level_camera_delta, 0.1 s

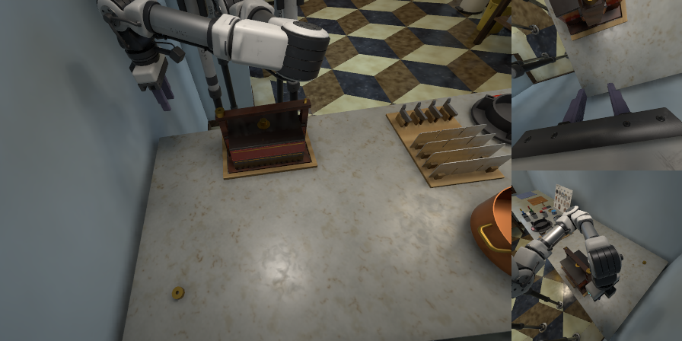R -282 395 516, 0 100 0, 4 0 -100, 40. Base. Camera 623, -8 83 56, 100 9 0

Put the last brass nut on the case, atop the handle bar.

R501500500500500500500 B500493496
